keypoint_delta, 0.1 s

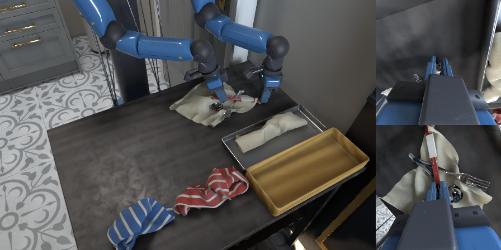R 126 756 793, 39 92 2, 5 0 -100, 10. L 284 771 802, -1 100 0, 5 0 -100, 15. Base. Camera 790, 0 76 65, 100 1 0

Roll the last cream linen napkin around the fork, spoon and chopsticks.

R498501500498500496498501505 L507499500502501504503501495 B500500500
